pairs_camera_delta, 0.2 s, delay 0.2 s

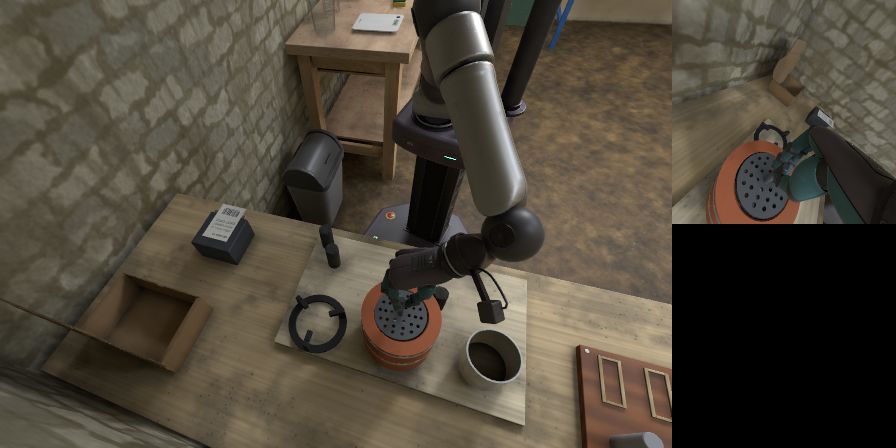R 123 144 604, 0 64 77, -99 -12 9, 1, tips 14 36 124, 24 53 126, 5 52 124, -10 43 56, -22 42 51. Camera 1600, -10 -58 -81

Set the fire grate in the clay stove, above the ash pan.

position x=+2 y=+9 z=+11 rotation rx=+0.1 ry=+0.6 rz=+0.8 grip=-1 thumb thumb_x=+3 thumb_y=+15 thumb_z=-5 index index_x=-3 index_y=-11 index_z=-4 middle middle_x=+0 middle_y=-5 middle_z=-3 ring ring_x=+0 ring_y=+0 ring_z=+0 little little_x=+1 little_y=-1 little_z=+1
